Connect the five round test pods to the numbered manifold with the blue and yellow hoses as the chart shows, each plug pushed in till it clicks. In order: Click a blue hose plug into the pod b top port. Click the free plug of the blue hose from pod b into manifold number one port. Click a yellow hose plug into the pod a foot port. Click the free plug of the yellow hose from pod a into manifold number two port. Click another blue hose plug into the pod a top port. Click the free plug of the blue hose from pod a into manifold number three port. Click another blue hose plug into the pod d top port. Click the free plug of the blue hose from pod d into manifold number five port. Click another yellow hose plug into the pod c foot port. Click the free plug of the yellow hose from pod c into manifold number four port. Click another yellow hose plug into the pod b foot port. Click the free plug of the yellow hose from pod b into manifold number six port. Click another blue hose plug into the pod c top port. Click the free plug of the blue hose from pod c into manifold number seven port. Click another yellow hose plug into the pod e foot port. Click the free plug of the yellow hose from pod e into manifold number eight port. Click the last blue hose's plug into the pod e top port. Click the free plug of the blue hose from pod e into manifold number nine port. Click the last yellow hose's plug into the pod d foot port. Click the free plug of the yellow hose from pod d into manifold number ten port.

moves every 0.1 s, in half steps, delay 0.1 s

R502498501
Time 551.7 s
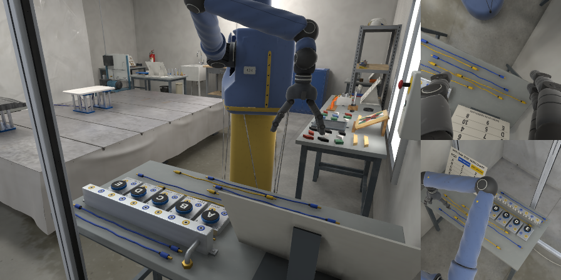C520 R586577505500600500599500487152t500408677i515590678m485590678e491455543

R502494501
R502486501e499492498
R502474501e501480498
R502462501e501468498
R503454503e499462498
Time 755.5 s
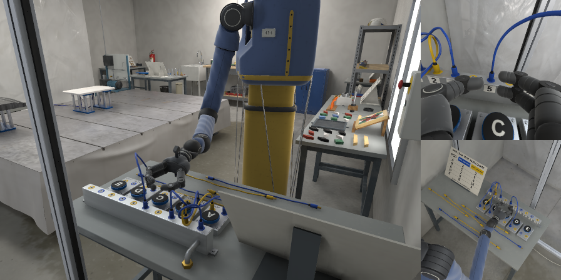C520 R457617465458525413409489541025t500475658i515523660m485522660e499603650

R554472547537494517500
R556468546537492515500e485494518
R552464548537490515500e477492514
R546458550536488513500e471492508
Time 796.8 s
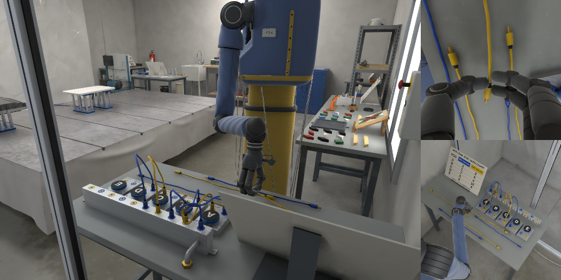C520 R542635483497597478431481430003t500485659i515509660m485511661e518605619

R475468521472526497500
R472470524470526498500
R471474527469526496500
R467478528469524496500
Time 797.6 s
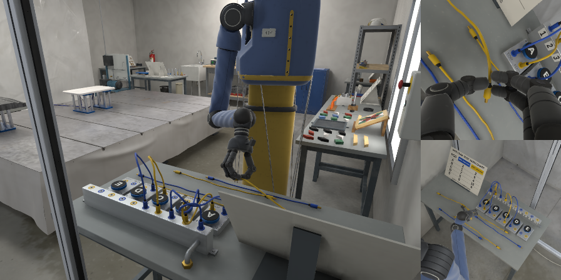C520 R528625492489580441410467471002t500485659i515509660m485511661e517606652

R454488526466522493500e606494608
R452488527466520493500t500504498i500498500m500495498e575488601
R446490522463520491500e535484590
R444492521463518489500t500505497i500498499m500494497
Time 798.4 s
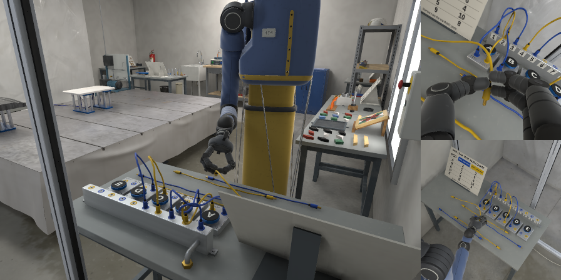C520 R504620499480547414403477510000t500486659i515505658m485510661e532601684

R425506485462512488500t500508496i500498499m500492497
R428510468462512488500e477504487
R433514447462510488500t500509495i500497499m500491496
R443518431462508488500
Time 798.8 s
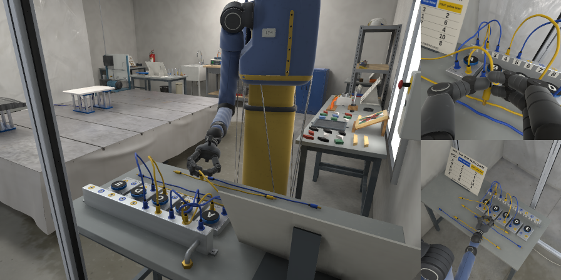C520 R488622492476525406403491522000t500487659i515503657m485511661e528602682

R455518422469506489500t500509494m500489495
R466516425478504493500
R478510442489502498500
R488506466496502499500
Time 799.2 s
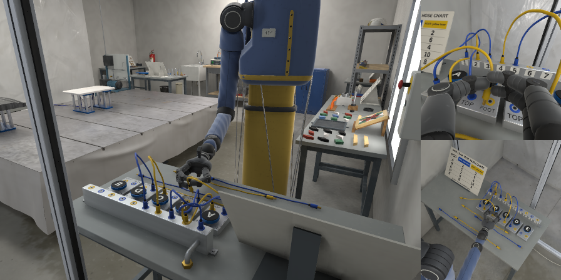C520 R480625477475510404403500526000t500487659i515502657m485510661e527605667

R497502486
hold
R503498501
hold
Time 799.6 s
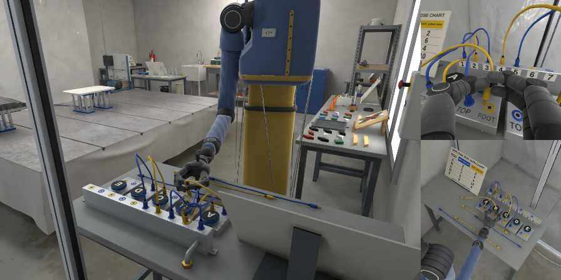C520 R480626475474510404403500526000t500487659i515502657m485510661e527605664

hold
R501500502503500508500
R497504503503498516500
R495506504503498520500
R495506504503498520500
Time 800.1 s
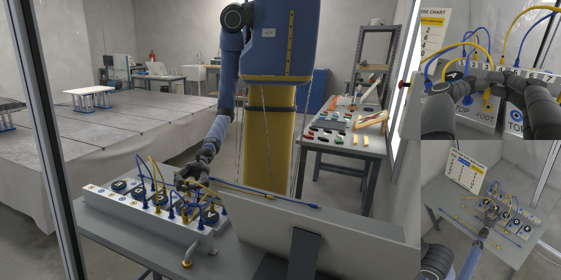C520 R479627475474510404404493525000t500487659i515502657m485510661e524605665

R500504500
R499504498
R501504496501500502500
R501504496
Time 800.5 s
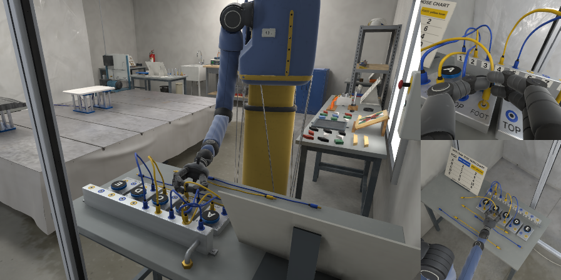C520 R478628475474509404404486525000t500487659i515502657m485510661e523605664

R501504496
R499504496
R499506498
R503506501
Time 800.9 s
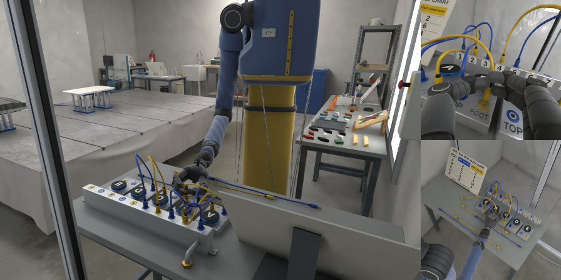C520 R478630474474509404404485525000t500487659i515502657m485510661e523605663

hold
hold
hold
R510504516
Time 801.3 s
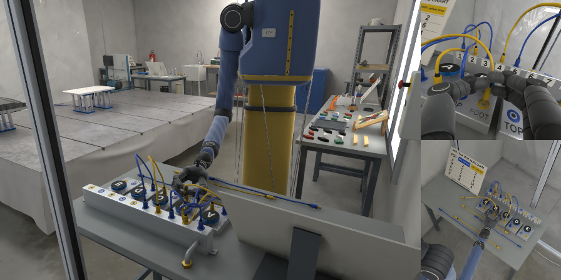C520 R478630473474509404404485525000t500487659i515502657m485510661e523605663

R515506526
R513510521
R507512508
R506514504
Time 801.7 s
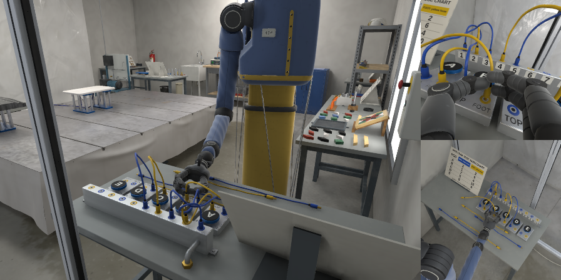C520 R479631476474509404404485525000t500487660i515501656m485511662e524605665

R505516509
R505520509e493498504
R504522505
hold
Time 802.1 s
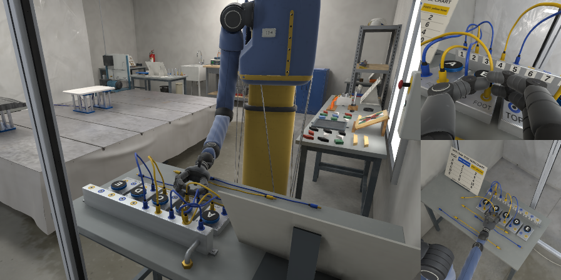C520 R479632476474508404404485525000t500487660i515501656m485511662e523605665

hold
R503504503
R503494503
R503490503
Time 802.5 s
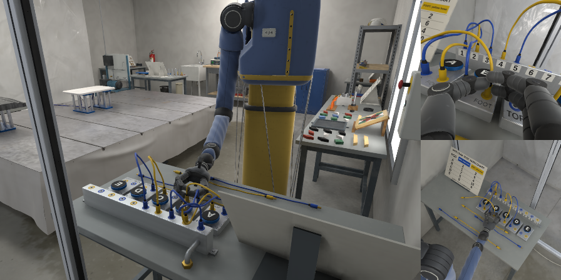C520 R479633476474509404404485525000t500487660i515501656m485511662e523605665

hold
R503494503
R503496503
R503498503
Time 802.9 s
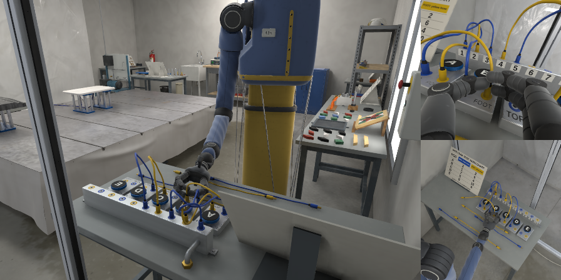C520 R479633476474509404404485525000t500487660i515501656m485511662e524605666

hold
hold
Rt500508495i500501501m500491495
R504498505t500501497i500509503m500499497
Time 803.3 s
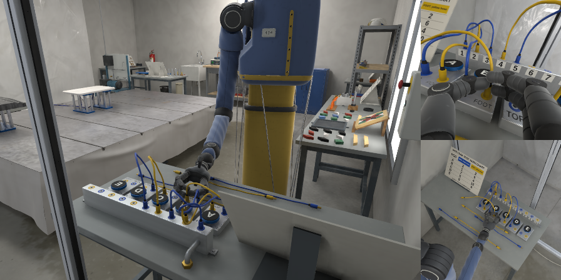C520 R479633476474509404404485525000t500487660i515501656m485511662e524605665

Rt500492500i500517504m500508498
Rt500489500i500519503m500511498
Rt500489500i500520503m500512499
Rt500495499m500507500
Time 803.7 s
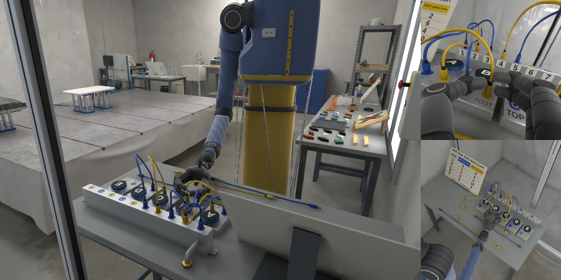C520 R480633477474509404404485525020t500477659i515519659m485520660e524605666

Ri500505501m500502500
Ri500499500
Ri500498500
hold
R504496505
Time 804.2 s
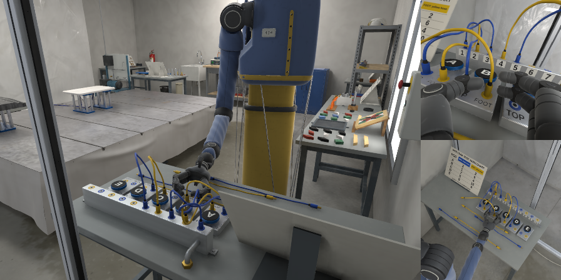C520 R480633477474509404404485525024t500476658i515523660m485523660e524605666

R504498507
R506494513
R508490525
R520478542501500497500
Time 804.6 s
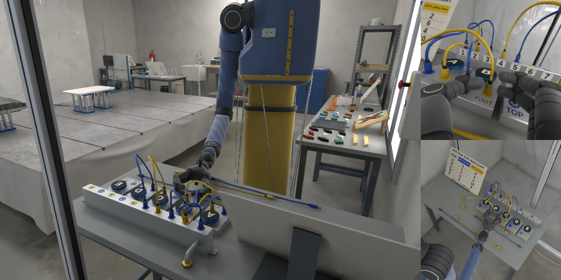C520 R480633480474509404404485525024t500476658i515523660m485522660e524604669

R534466556505498490500
R544458555511498482500
R545454540517498475500
R547452520519498470500
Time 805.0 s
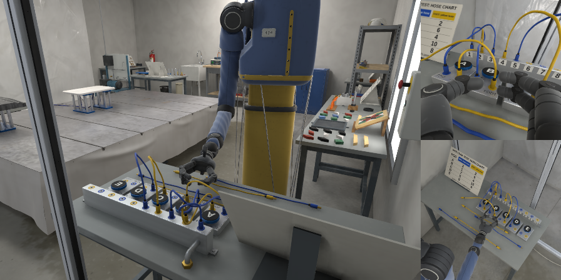C520 R488625490477520405403495523024t500476658i515523660m485522660e529602680

R548452505521498470500e501500502
R551454493521498470500e501506483
R553458482521500470500e507510464
R555464471521502470500e514514442
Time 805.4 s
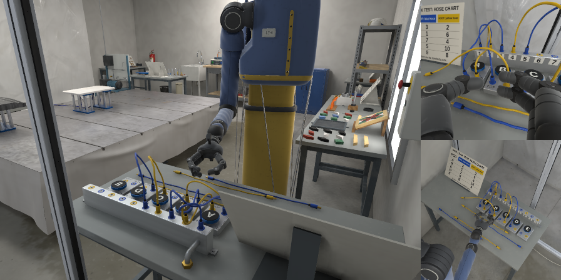C520 R498617489484538409404513523024t500476658i515523660m485522660e532603677

R555472458523502469500e516516423
R552478448523504469500e521518406
R553482444526506470500e528516395
R555486443526508472500e534512389
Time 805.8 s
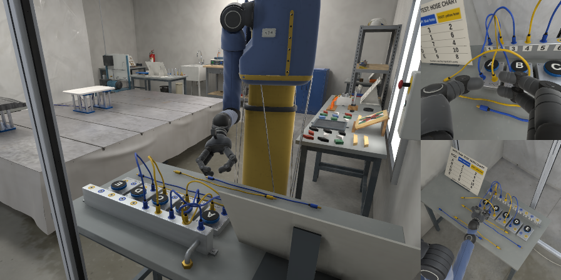C520 R509613480491555417409530530024t500476658i515523660m485522660e537606659

R557484445525510473500e540506387
R560482446525514475500
R562482447528516478500
R564482446529516480500e461496386
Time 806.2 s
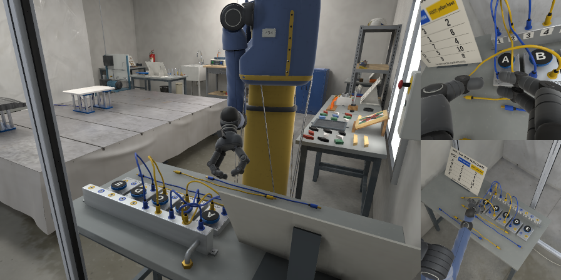C520 R521611468495570429419539544024t500476658i515523660m485522660e543607637

R566484446527518480500e428490383
R564488446528520482500e410484378
R565490448528520484500
R565490448530522488500
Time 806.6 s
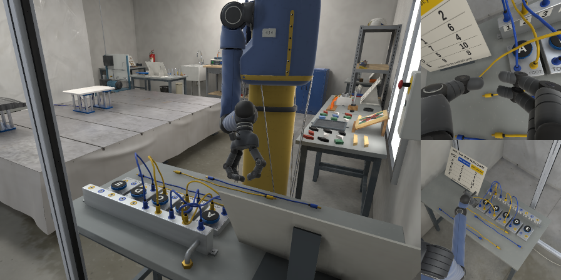C520 R534610458496583445432538562024t500476658i515523660m485522660e525604613

R567492448530522488500
R565500448528524490500
R564510453528524490500
R554524459527524493500
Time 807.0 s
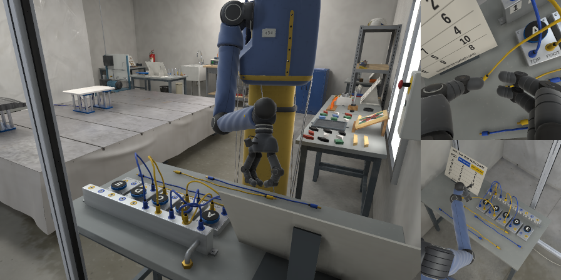C520 R547611447493593463447528580024t500476658i515523660m485522660e519595587

R547540463528524495500
R537554473528526497500
R527560480527526497500
R519564487525526498500
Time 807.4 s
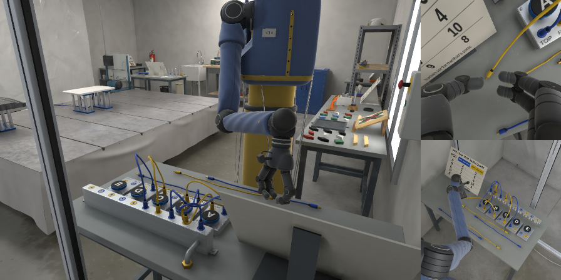C520 R555623441491598484464512593024t500476658i515523660m485522660e526587571

R512566492522524501500
R507554496515516501500
R503538501
R503518501500502500500
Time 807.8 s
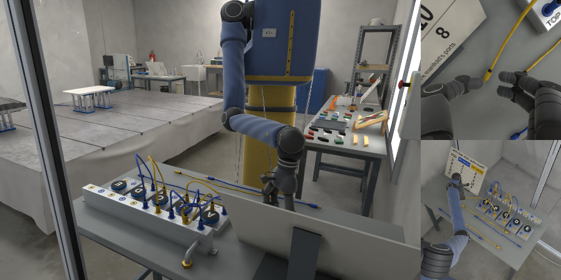C520 R556635440490599497476500597024t500476658i515523660m485522660e532584565

hold
hold
hold
hold
R500502500494506508500
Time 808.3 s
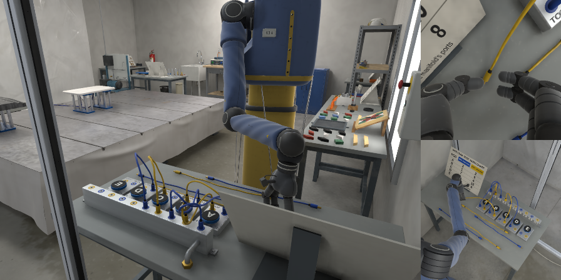C520 R556636440490599497476501597024t500476658i515523660m485522660e532584565

R498508501488510515500
R496510499483512518500
R494510500483514518500
R494510500483514518500e473486484
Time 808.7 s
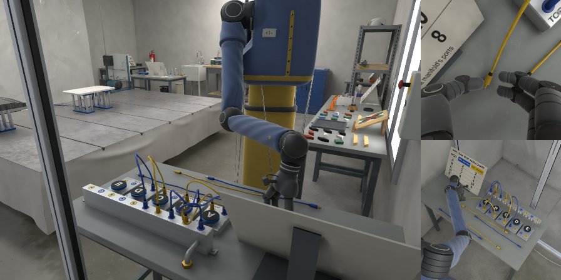C520 R555638440479597489482507598024t500476658i515523660m485522660e525584565

R496512499485512518500e483484480
R497520499489508512500e506492487
R495528497e528502497
R496528501e537506502
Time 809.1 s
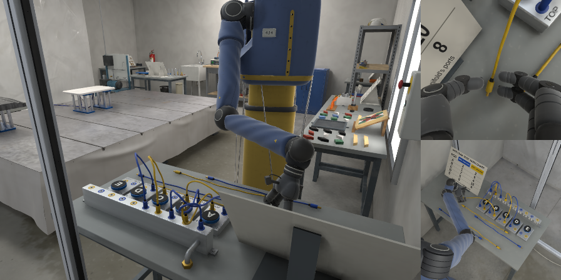C520 R553642439469593482489515598024t500476658i515523660m485522660e524582563

R498518501
R500506500
hold
hold
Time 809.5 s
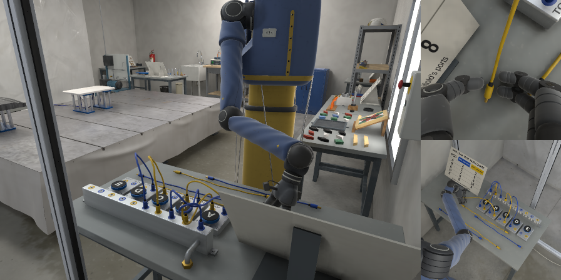C520 R552646439469593482489515598024t500476658i515523660m485522660e527583563

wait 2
Rt500504500i500496500m500496500
Ri500495500
Rt500504500i500495500m500495500
Rt500503500i500495500m500495500
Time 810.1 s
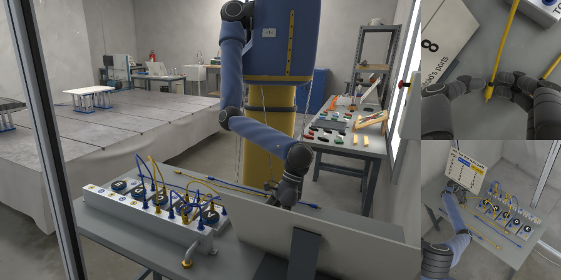C520 R552646439469593482489515598016t500480658i515519660m485519660e527582563

Rt500503500i500495500m500496500
Rt500503500i500495500m500495500
Rt500503500i500495500m500495500
Rt500504500i500495500
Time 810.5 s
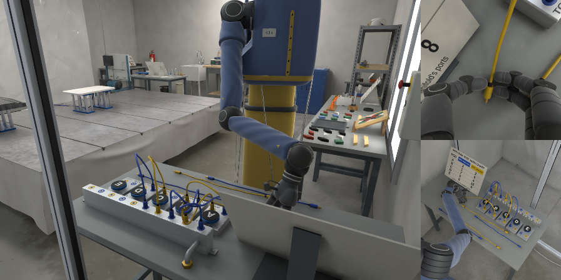C520 R552646439469593482489515598008t500483659i515513660m485513660e527582563

Rt500499500i500495500m500501500
Ri500495500m500501500
Ri500494500
Ri500494499
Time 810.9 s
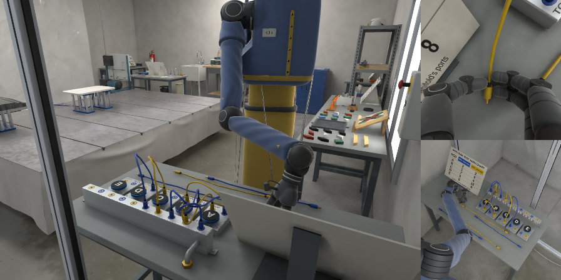C520 R552645439469593482489515598007t500482659i515508661m485514660e527582563

Rt500501500i500499499
Rt500505499i500498498m500497499
Rt500506498i500497498
Rm500496499
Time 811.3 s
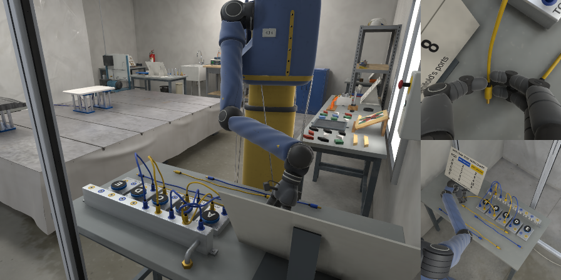C520 R552645439469593482489515598004t500484659i515507661m485513660e527582563

R501494502t500504498i500496498
R497480505498496501500t500504498
R492464509498490501500t500505498
R486448513494482500500i500496498m500496498
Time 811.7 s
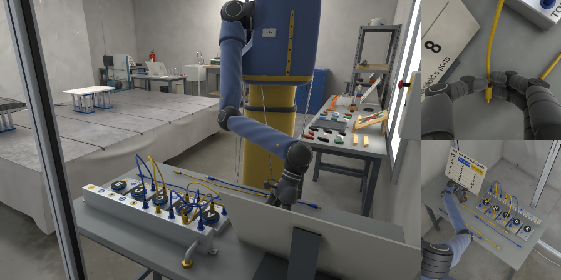C520 R552642439469593481486516598003t500484659i515507661m485512660e523583564

R480440515489472499500t500506497i500495497
R477438520486466503500t500506497i500494497m500494497
R477440525485464505500t500507496
R476440529483464506500t500508496i500493496m500493497
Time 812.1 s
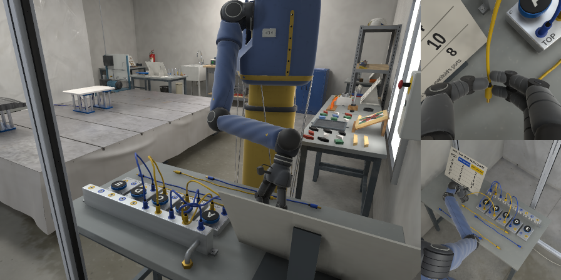C520 R547630443474590466464524590002t500485658i515506660m485512660e510587573

R473442532481464506500t500509495m500493496
R470444536482464508500i500492495
R467446541482466510500m500492496
R465448546480466511500i500492496
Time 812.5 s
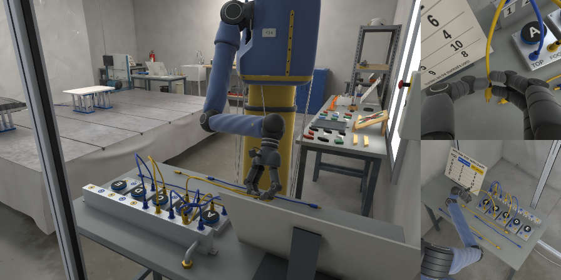C520 R541618449480584450442531575001t500485658i515506660m485512660e503594591

R462452549479466512500
R460456556479468513500t500507496i500494497m500494497e529546636
R457460561479470513500t500505498i500496498m500496498e541540640
R452464563479472513500t500503499i500497499m500497499
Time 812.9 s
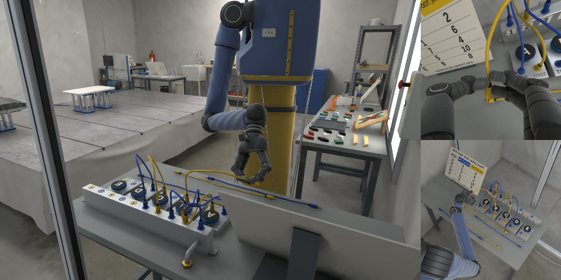C520 R533609460488575435424535554001t500485659i515506660m485512660e506602617

R450468565479472513500i500497498
R450470565480474515500e595520630
R449474566480474515500e576510612
R445474563481476513500e525502593
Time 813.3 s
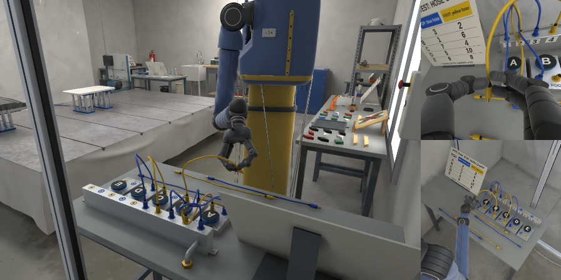C520 R522602472495565424412532534002t500484659i515506661m485512661e523607644

R440476567483476512500e483496582
R433474571483476512500e444488578
R429474577485474511500e413480578
R425472578487474511500e383468580
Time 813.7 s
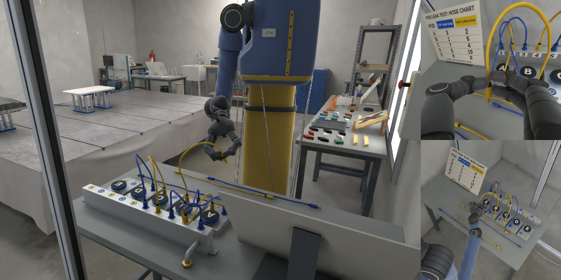C520 R509596486502555417405527515002t500484659i515506661m485512661e514605661

R421472580489474510500e369458580
R419472578489476510500e370450582
R416474577490476508500e374442583
R416474575492478507500e388436580
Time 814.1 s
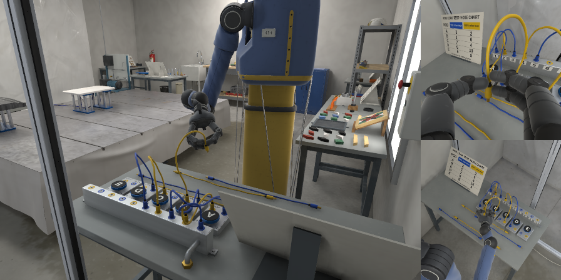C520 R492591502513549414402520497002t500484659i515506661m485512661e489595678

R412478570493480504500e401434574
R409480567493480504500e411436568
R402482559495482504500e422438556
R397486550495484504500e428442543
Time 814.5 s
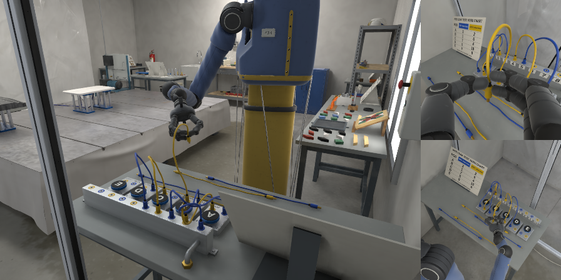C520 R474587516523546414403516482002t500484659i515506661m485512661e471583691

R391494533494486502500
R390502518494488502500
R388508500492488503500
R390514482492490501500
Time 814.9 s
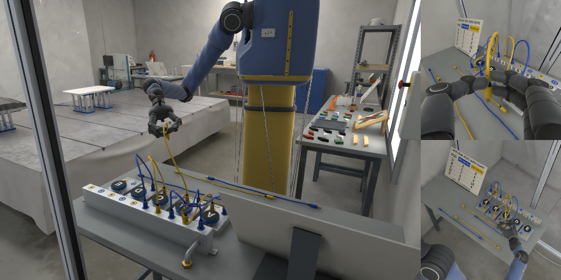C520 R451587520531542415405514472002t500484659i515506661m485512661e458574694

R397520463492492501500e433468459
R406526452490494501500e436470450
R410530442488496502500
R421534434488498502500
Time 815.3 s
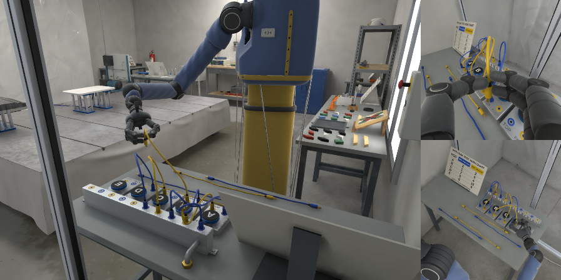C520 R430593510536536414407512466002t500484659i515506661m485512661e446569683

R439536421486500503500
R461538410485502501500
R498538406484502501500
R529536404482504502500
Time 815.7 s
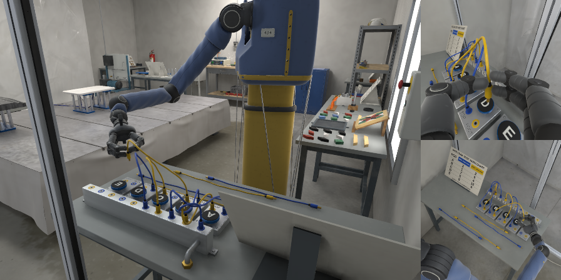C520 R420601492537526411407508464002t500484659i515506661m485512661e444573664

R547536404482506502500
R552534404481506500500
R549532403481506500500
R545532402481506500500
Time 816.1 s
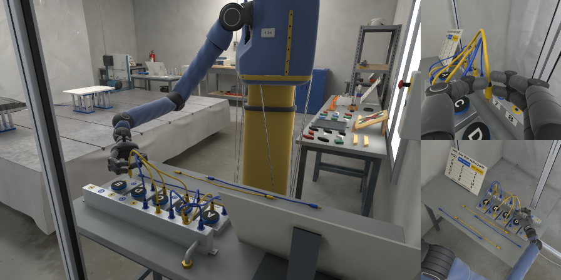C520 R429608471535514407406503465002t500484659i515506661m485512661e454582647

R538526413485506499500
R531520428489504499500
R522510452
R516506467498502501500t500504498
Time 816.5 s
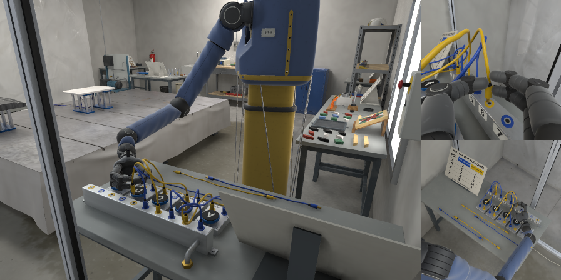C520 R435613456533505406406500467002t500484659i515506661m485512661e460586633

R509502484
hold
hold
R499500504502502499500
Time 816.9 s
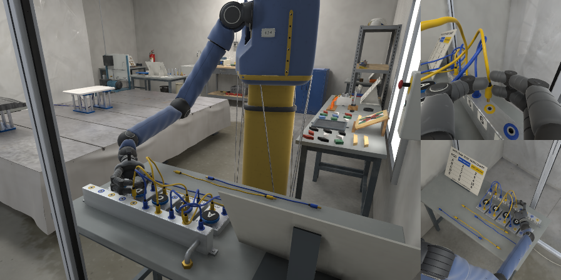C520 R436614454533505406406500467002t500484659i515506661m485512661e460586631

R494504506504502501500
R492506509
R494506508503500501500
R499506503503500501500
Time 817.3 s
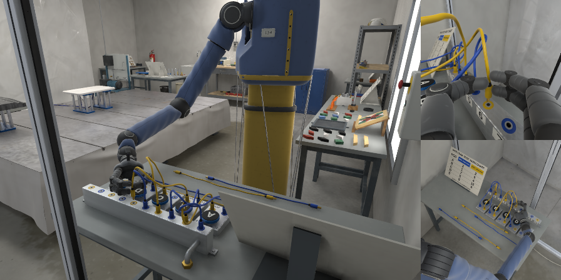C520 R434616455532507406405501467002t500484659i515506661m485512661e459585632

R501504497
R504504494
R507504496
R505504496
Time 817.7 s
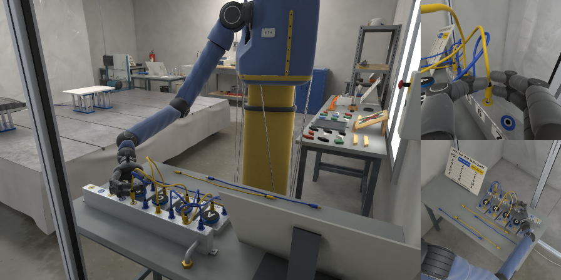C520 R434617454532508406405501467002t500484659i515507661m485512661e459585630

R506506498
R504506499
R503506501
hold
